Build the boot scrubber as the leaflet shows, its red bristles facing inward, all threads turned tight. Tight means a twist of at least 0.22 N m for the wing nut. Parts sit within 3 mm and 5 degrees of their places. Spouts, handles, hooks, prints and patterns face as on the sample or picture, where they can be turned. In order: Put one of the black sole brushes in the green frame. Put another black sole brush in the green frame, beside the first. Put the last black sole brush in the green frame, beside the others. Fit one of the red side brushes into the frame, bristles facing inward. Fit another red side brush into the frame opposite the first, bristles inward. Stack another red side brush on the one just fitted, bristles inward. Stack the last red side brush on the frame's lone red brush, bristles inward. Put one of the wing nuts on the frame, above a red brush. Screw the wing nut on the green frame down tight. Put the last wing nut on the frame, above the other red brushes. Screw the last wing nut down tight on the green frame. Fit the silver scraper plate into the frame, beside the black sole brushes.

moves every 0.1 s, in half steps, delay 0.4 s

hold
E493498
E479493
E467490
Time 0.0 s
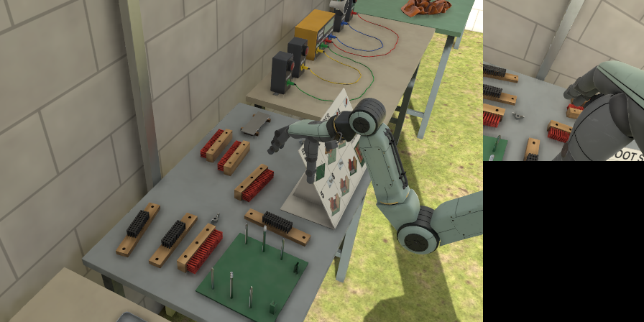C539 R536699499476597500431483570115t519487648i527625649m505626650r484626645e617720460

E470491
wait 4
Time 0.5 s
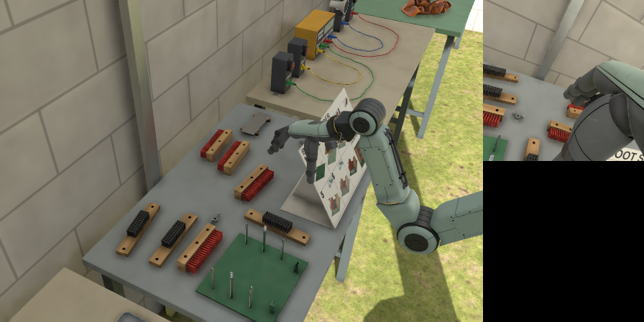C539 R536699499476597500431483570115t519487648i527625649m505626650r484626645e617720460

hold
hold
hold
B500500505
B500500516
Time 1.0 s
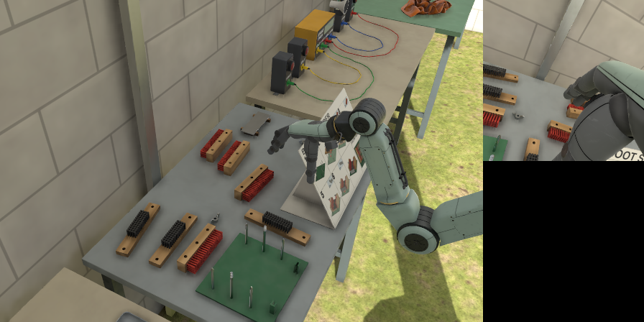C539 R536699499476597500431483570115t519487648i527625649m505626650r484626645e617720460

B500500531
R498500497 B500500543
B500500550
R499500496 B500500553
B500500551
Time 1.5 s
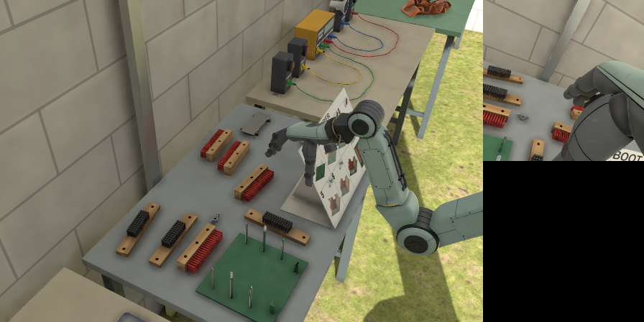C539 R533699492476597498427483567115t519487648i527625649m505626650r484626645e615720456

B500500545
B500500535
R501500502 B500500522
R500500504 B501500508
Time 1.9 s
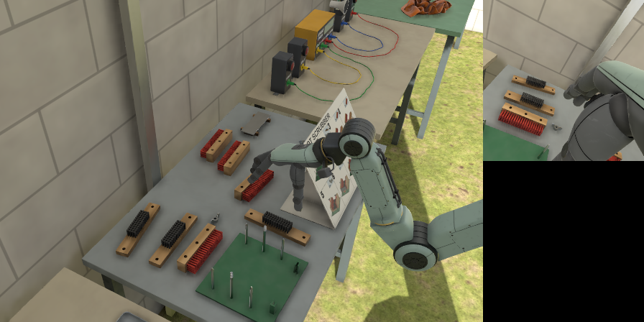C539 R522699465477597495418483554115t519487648i527625649m505626650r484626645e609720443

R500500506 B506500501
B515500499
B526500499
R494504502 B535500499
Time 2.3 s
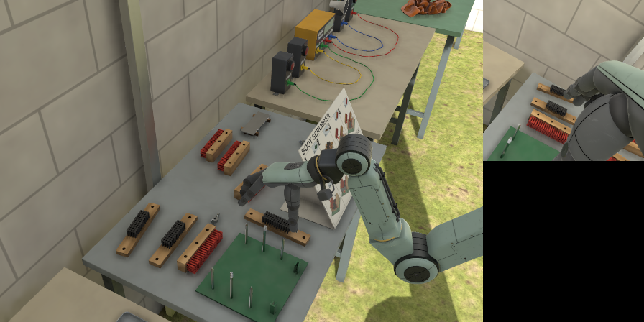C539 R519699452477597493414483548115t519487648i527625649m505626650r484626645e607720437

B543500500
B549500500
B554500500
B557500500
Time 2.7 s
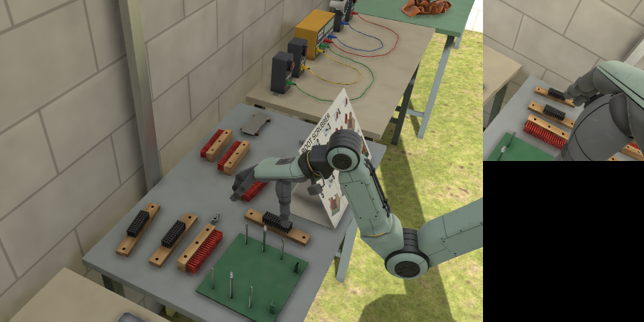C539 R510699458477597493414483548115t519487648i527625649m505626650r484626645e598720443

B558500500
B557500500
B554500500
B550500500
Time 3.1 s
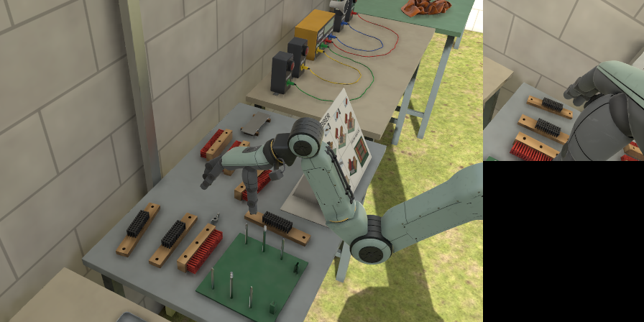C539 R489699470477597493414483548115t519487648i527625649m505626650r484626645e577720454

B544500500
B537500500
B528500500
B518500500
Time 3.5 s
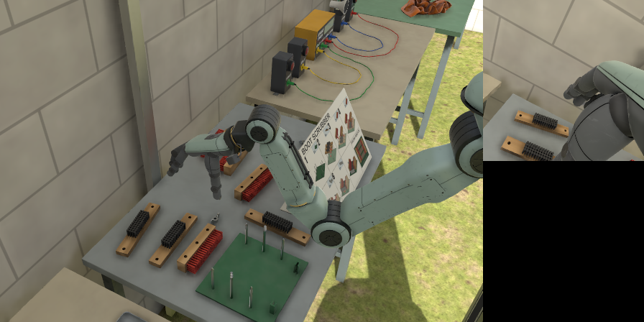C539 R468699482477597493414483548115t519487648i527625649m505626650r484626645e556720466

B508500500
hold
hold
hold
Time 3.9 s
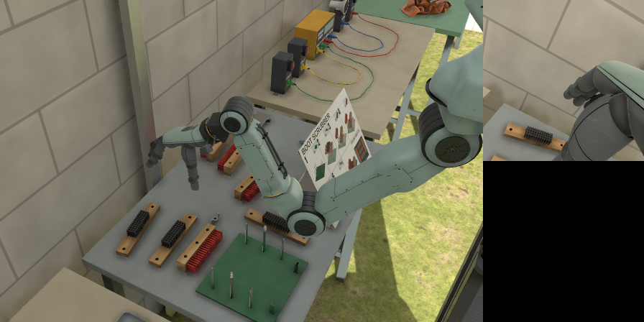C539 R456699489478597493414484548115t519487648i527625649m505626650r484626645e545720473

hold
R493506503504494498500t500501500i500499500m500499500r500499500
R490510506507486497500t500503501i500498501r500497500
R483518511514476498500t500516504i500491503m500495501
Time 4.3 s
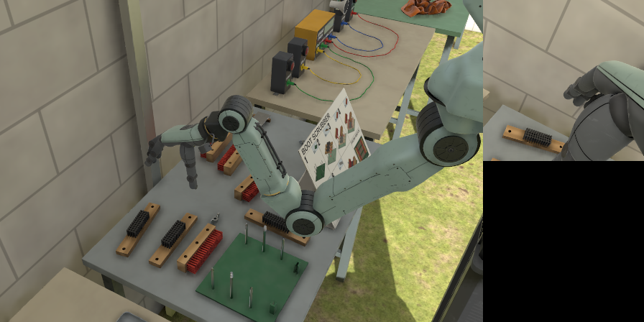C539 R457699488477597493414483548115t519487648i527625649m505626650r484626645e545720473

R474526515524466501500t500501500i500499500m500498500
R469534519531458507500
R468538522535456512500t500493498i500504499
R470542523535456516500
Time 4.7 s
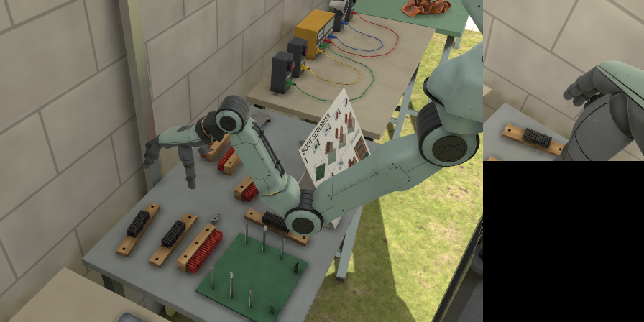C539 R454701490479598497409482537113t519491649i527622650m505624650r484624645e545720474

R470546523534454519500
R467552526529454518500
R466558527526454517500
R465564525525454514500
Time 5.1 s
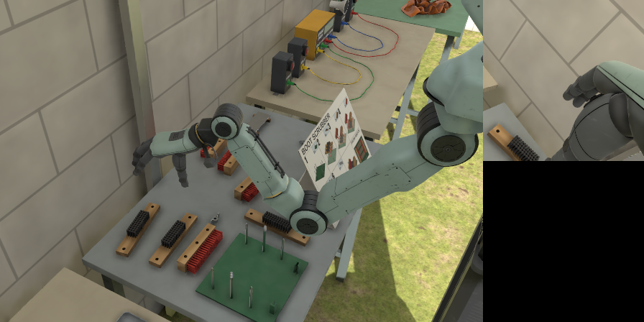C539 R447709495471595514404471500114t520490648i527623650m505623650r484623645e551725477

R466566522523454510500
R465568521524454505500
R463574521526454500500
R464578517527456498500
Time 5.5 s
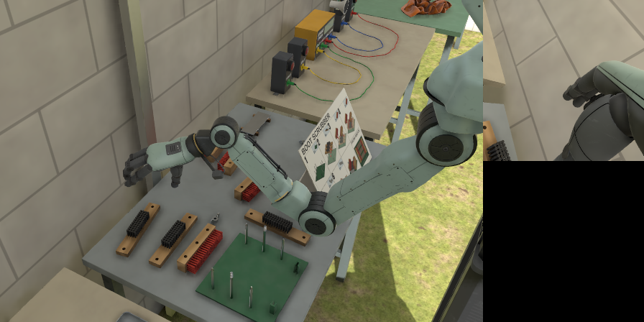C539 R438722501454587520416465460115t519489648i527623650m505623650r484623645e556728481

R467578514529458497500
R470578512529460497500
R476572510529462497500
R481566506527466498500
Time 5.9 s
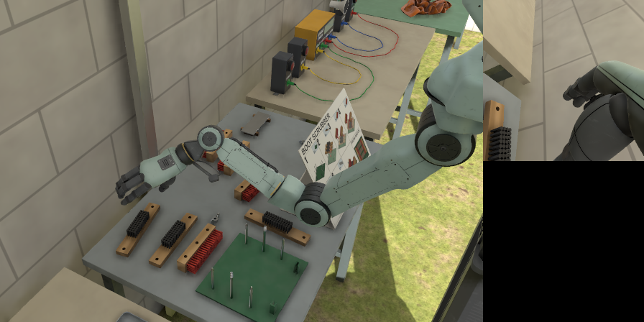C539 R430738505446582519436475427115t519489648i527623650m505623650r484623645e552722487

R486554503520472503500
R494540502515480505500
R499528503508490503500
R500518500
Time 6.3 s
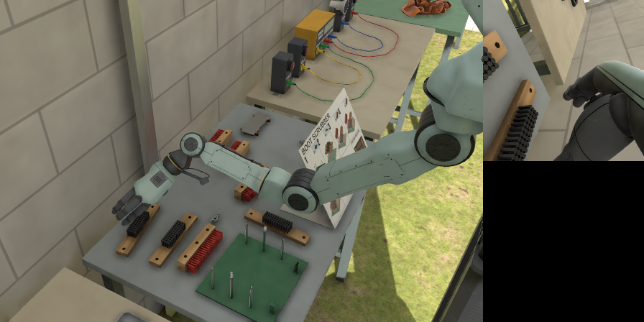C539 R424754508442579520460495408115t519489648i527623650m505623650r484623645e543714491

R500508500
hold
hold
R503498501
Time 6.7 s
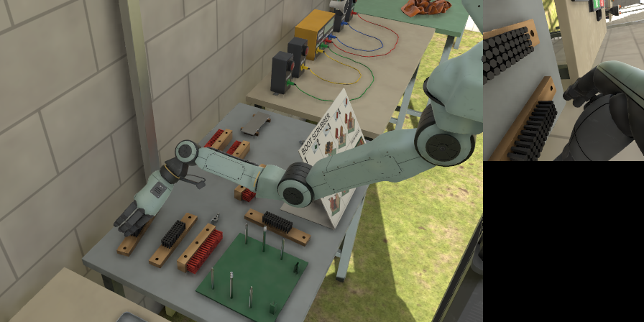C539 R423761508439576520469500405115t519489648i527623650m505623650r484623645e542712492

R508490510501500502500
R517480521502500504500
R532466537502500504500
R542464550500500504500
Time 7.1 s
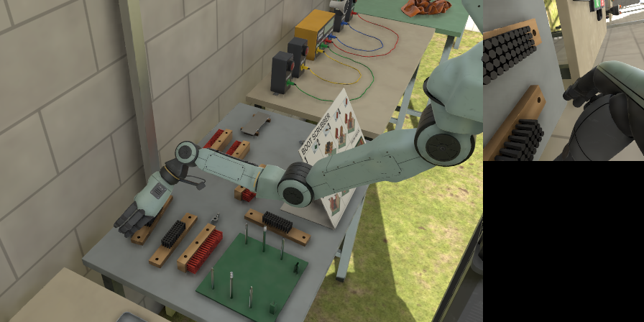C539 R423761508439576520469500405115t519489648i527623650m505623650r484623645e542712492

R535494544499500498500
R521526530497500493500
R508532514
R502524504501500497500
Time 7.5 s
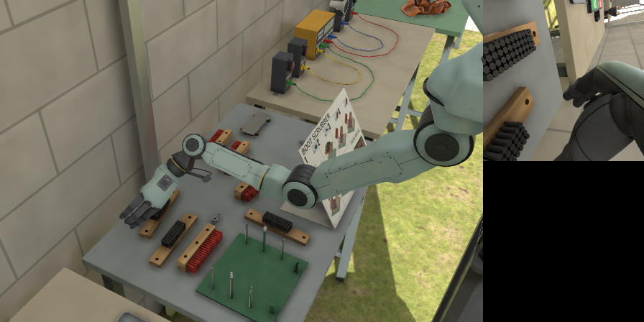C539 R429755515436574520469500405115t519489648i527623650m505623650r484623645e547716494

R500510500
hold
hold
hold
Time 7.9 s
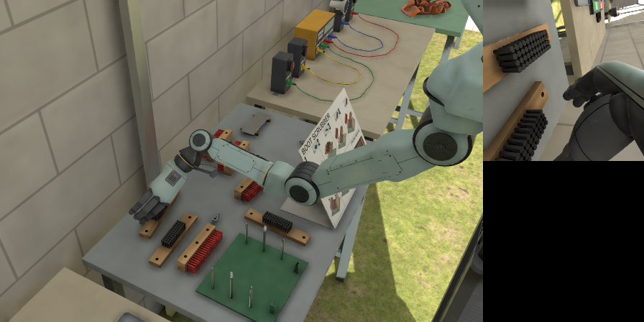C539 R432760520439577520469500405115t519489648i527623650m505623650r484623645e548715496

R503492503497502499500
R507480508497504497500
R518474523497506497500
R526478533497506499500
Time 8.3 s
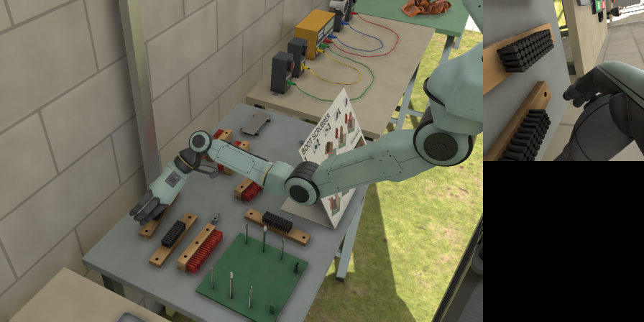C539 R432761520439577520469500405115t519489648i527623650m505623650r484623645e547715496

R522504528501500502500
R514524518503494503500
R506526509
R501518502
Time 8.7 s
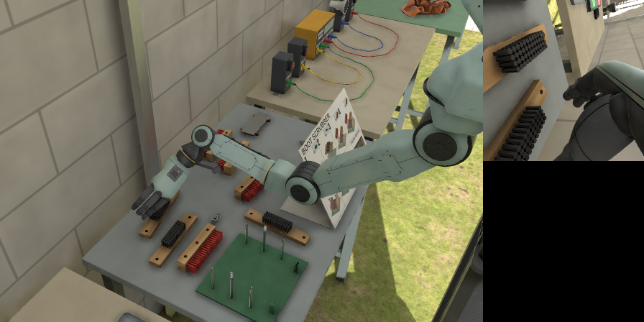C539 R436756524441578520466499406115t519489648i527623650m505623650r484623645e549716498

hold
R502502499
hold
hold
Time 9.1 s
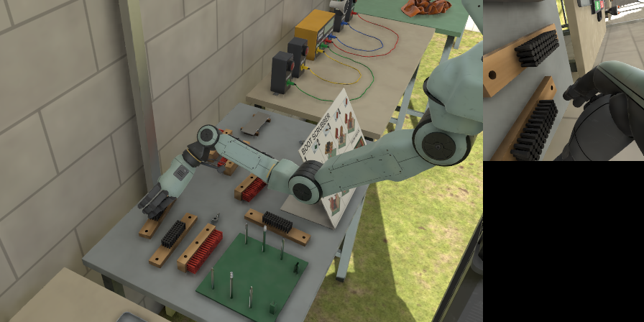C539 R438761526439577520468499405115t519489648i527623650m505623650r484623645e551716499

R500508500501500502500
R500516500t500504501i500499500m500498500r500498500
R500526500t500508501i500495500m500495500r500495500
R500530500t500511500i500492500m500492500r500492500
R502528499502500499500t500511500i500491500m500490500r500490500
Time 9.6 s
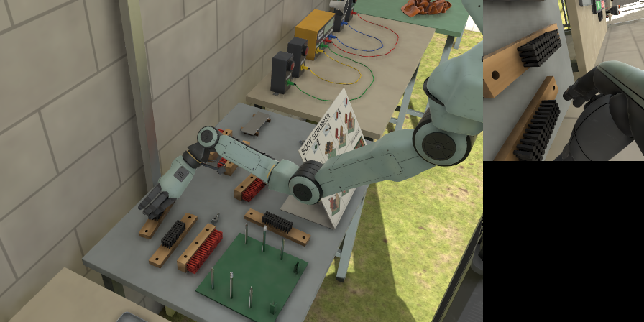C539 R438761526439577520468500405115t519489648i527623650m505623650r484623645e551716499

R500520500t500509500i500491500m500489500r500489500
Rt500501500i500499500m500501500r500495500
R500504500t501516501i500493501m500498500
Rt502534499i500484502m500494500
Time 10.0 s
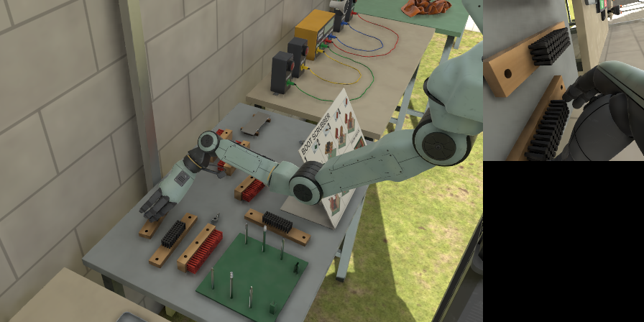C539 R438767526439577520468500405098t519499649i527616650m505617650r484617645e551717499

Rt503546495i500475501m500487500
R501502497t503542495i500474501
R501490497t503542494i500472500m500484499r500498500
R501474497500500500500
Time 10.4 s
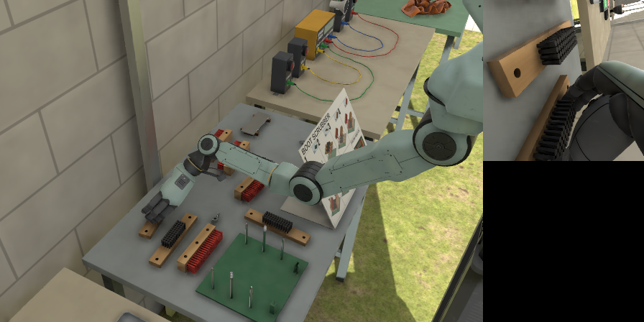C539 R438768527439576521468500405091t519503649i526613650m505614650r484610645e551716499

R505452491500502504500
R516440481501504508500
R524440469502506510500
R527446461502506510500
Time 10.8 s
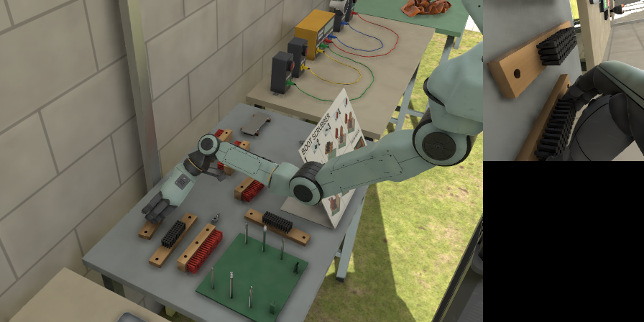C539 R438767526439577521468500405089t519506649i527614650m505614650r484609645e551717499

R532448452501506508500
R541442442498506505500
R546438438496504500500
R546438438495500493500
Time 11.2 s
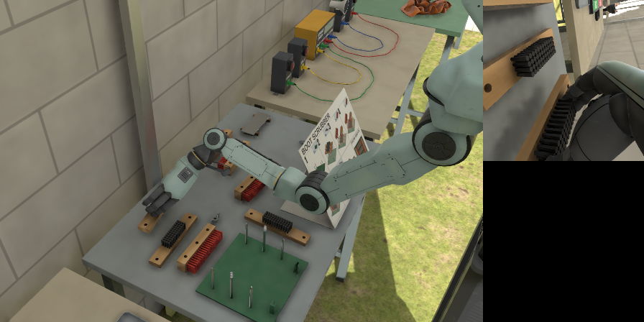C539 R442755521435573524465499406089t519506649i527613650m505614650r484608645e559726492

R539448447494500490500
R526466463494500491500
R515482479
R505492491
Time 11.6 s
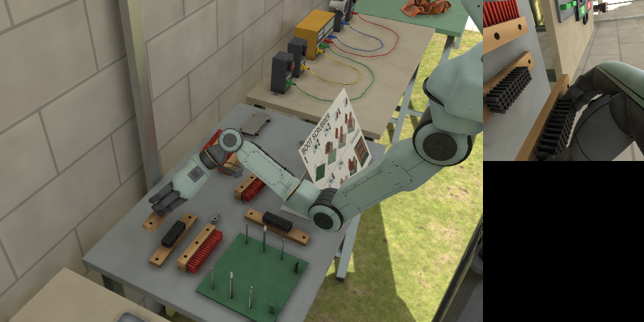C539 R451741509435572525461497408089t519506649i527613650m505614650r484608645e566732485

hold
hold
hold
B494500500
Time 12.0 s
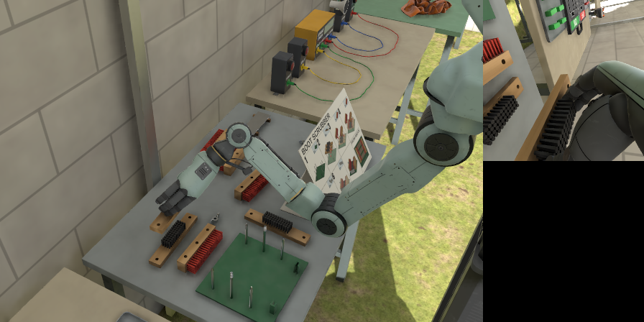C539 R457735501438575523461497408089t519506649i527613650m505614650r484608645e566733484

B483500500
B469500500
B458500500
B452500500
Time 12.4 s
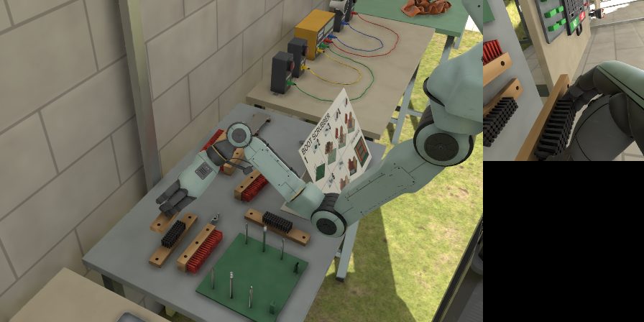C539 R457735501438575523461496408089t519506649i527613650m505614650r484608645e567732483

B451500500
B454500500
B461500500
B472500501
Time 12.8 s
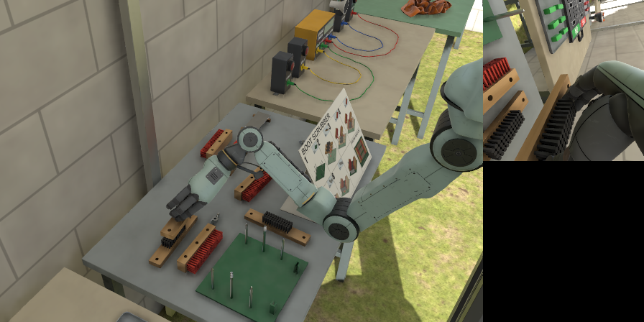C539 R470735494438575523461496408089t519506649i527613650m505614650r484608645e582732475

B486500501
hold
Rt501542494i501472500
hold
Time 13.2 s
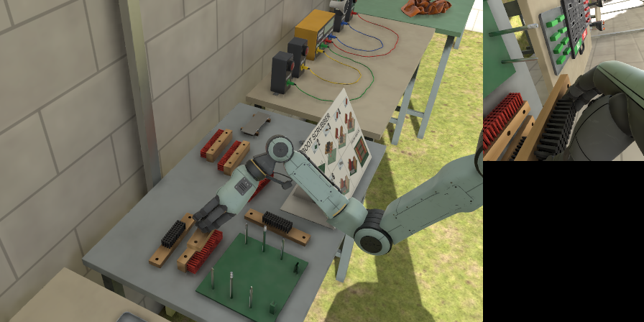C539 R487734484438575523461496408089t519506649i527613650m505614650r484608645e597733466

hold
hold
hold
hold
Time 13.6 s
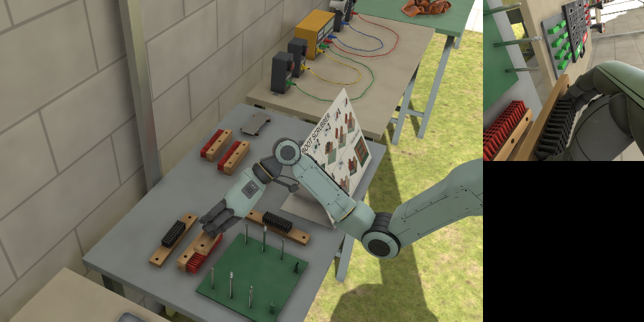C539 R487735483438575523461496408089t519506649i527613650m505614650r484608645e597732466

hold
hold
R504498499
R510500492503502497500
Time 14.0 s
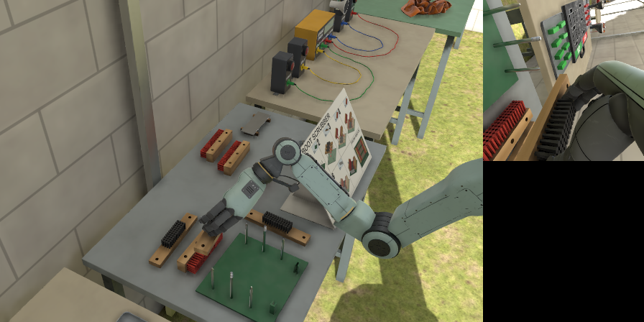C539 R488735483438575523461496408089t518506649i528613650m506614650r484608645e597732466

R517504482507504495500
R526506468507508495500t503542494
R535508458505512496500
R531516459501512497500
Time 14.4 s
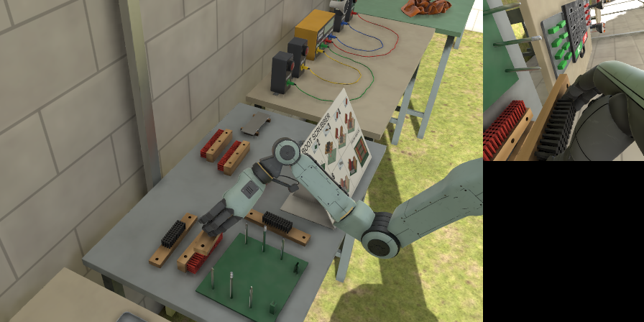C539 R488735483439575523461497408089t518506649i528613650m506614650r484608645e598733465

R518524471496510501500
R507524486497506503500
R502518495
hold
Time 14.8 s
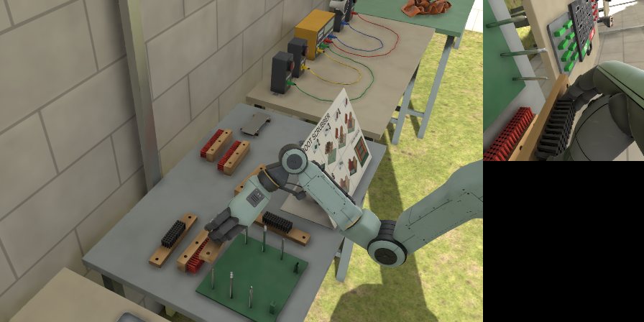C539 R495737476443576531455502411089t518506649i528613650m506614650r484608645e604737458

hold
Rt504542494i499472500
hold
R501500502
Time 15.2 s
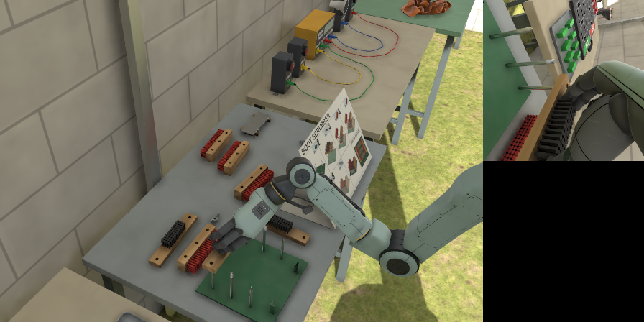C539 R496741473443576532451500413089t518506649i528613650m506614650r484608645e608739456

R501502504500502500500
R504506505497504499500
R504508505
R501508504
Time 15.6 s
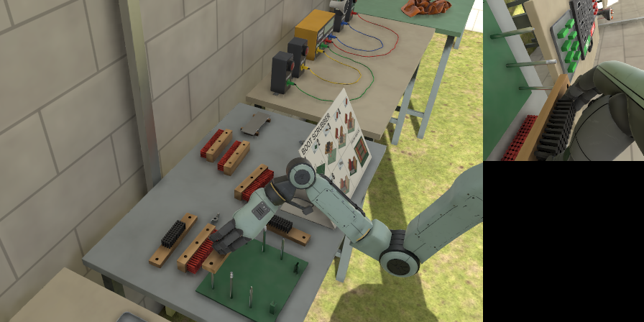C539 R496741473443576532451500413089t520506649i527613650m505614650r484608645e608739456

R500508500
R501510497
R501510497
R500510500
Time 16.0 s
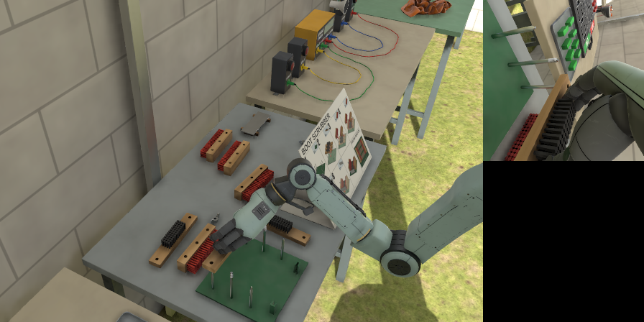C539 R497743474444577532450499413089t520506649i527613650m505614650r484608645e609739456

hold
R500502500
hold
hold
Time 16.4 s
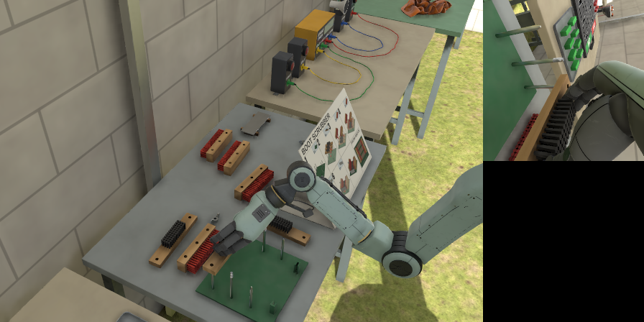C539 R497745474444577532450499413089t519506649i527613650m505614650r484608645e610740456

R500500500
R500506500
R500516500
R500530500
R500542500
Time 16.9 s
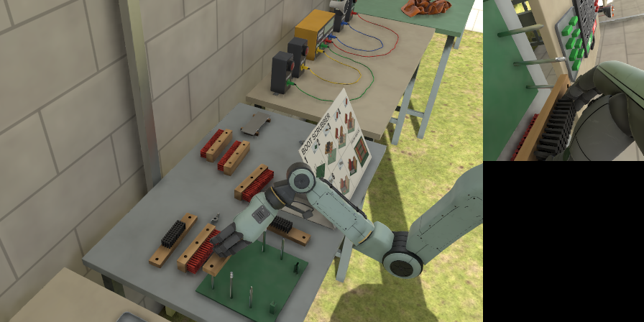C539 R497746474444577532450499413089t519506649i527613650m505614650r484608645e610740456

R503548501
R503550501
R500548500
R500544500t502532497i500479501m499488500
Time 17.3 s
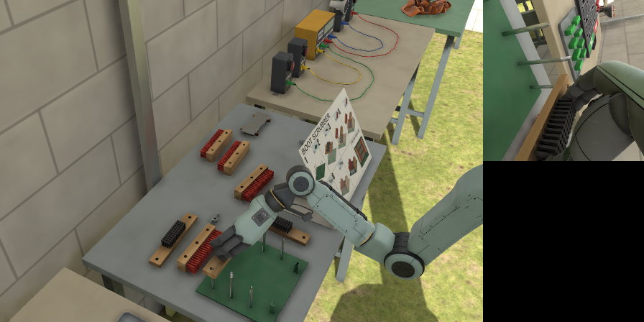C539 R497751474444577531450499413089t519506649i527613650m505614650r484608645e612741455

R500532500t500511500i500493501m500496500
R500522500t500499500i500501500m500501500
Rr500501500
R502502499i500501500m500501500r500502500
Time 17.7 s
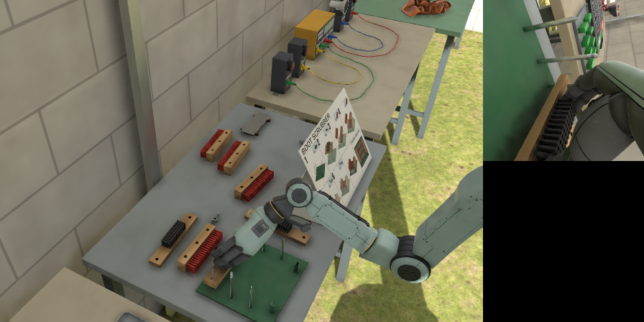C539 R497762474444577531450499413089t519506649i527613650m505614650r484608645e616742453

Rt500501500i500501500m500501500
Rt500498500i500503500m500503500r500504500
R500500500t500492500i500506500m500507500r500509500
Rt500488499i500506500r500509500
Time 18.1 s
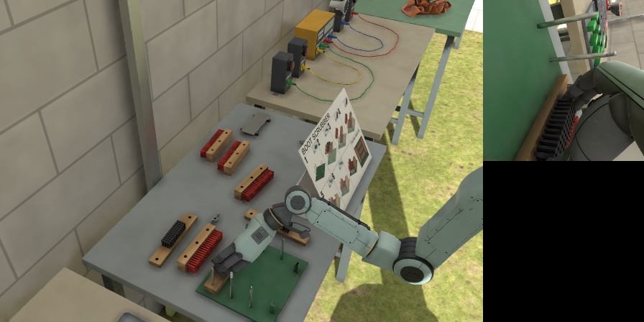C539 R497766474444577532450499413093t519503649i527615650m505615650r484608645e617742453

Rt500492500i500503500m500503500
R500498500t500498500i500499500m500499500
R500486500i500498500m500497500
R498468501t500497500i500502500m500501500r500504500
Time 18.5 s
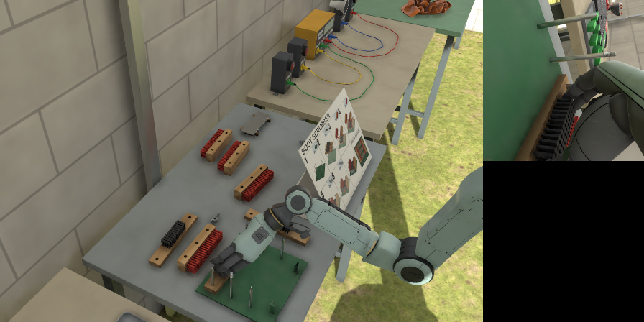C539 R497766474444577532450499413103t519498649i527620650m505620650r484615646e617742453

R490442506500494500500i500502500
R476424516501486497500
R453434532502480495500
R434454544502476495500
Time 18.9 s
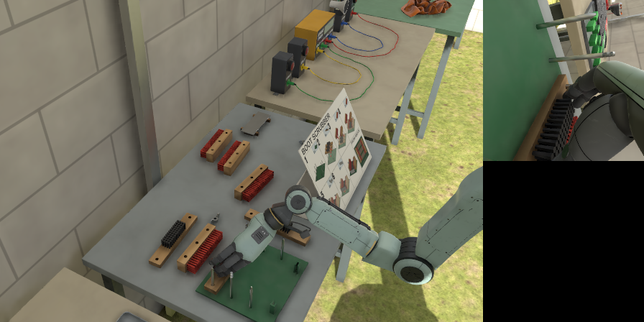C539 R497764474444577532450499413108t519494649i527620650m505620650r484619646e616742453

R421470549502480495500
R414482550501490497500
R414492548
R417504544499504503500
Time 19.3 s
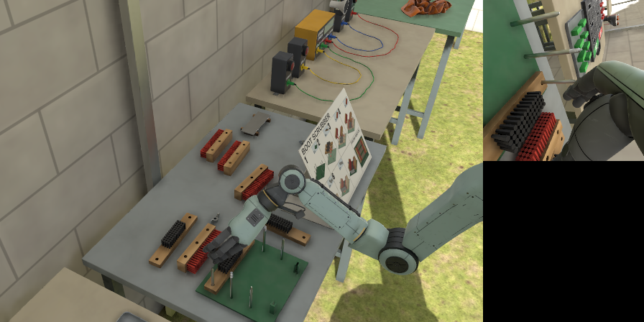C539 R489750479442577526461501408114t519490648i527623650m505622650r484623646e599734462

R418514542500510504500
R424526537500512504500
R437538530500514504500
R456546520500512504500
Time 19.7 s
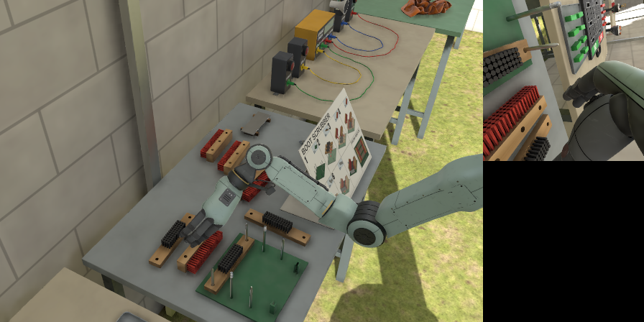C539 R470747489442578522467502406114t519489648i527622650m505622650r484623646e582721472

R477546512500508504500
R493536505
R498524501
R500514500
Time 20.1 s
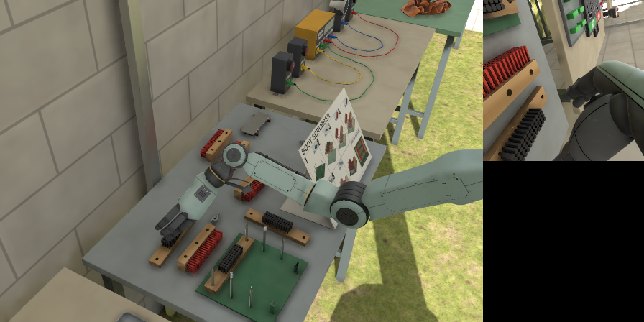C539 R454754497443578526459501409114t519489648i527622650m505622650r484623646e573711475

hold
hold
hold
R502508499
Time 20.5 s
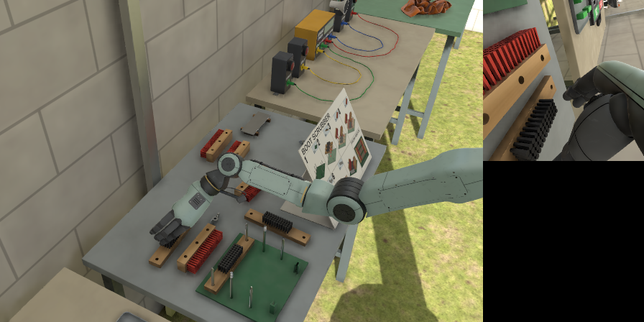C539 R452760498442577527457500410114t519489648i527622650m505622650r484623646e573710475

R501518497t500504501m500499500r500499500
R501526497t500507501i500496500m500495500r500495500
R499530498t500510500i500492500m500492500r500492500
R500526500t500511500i500490500m500490500r500490500
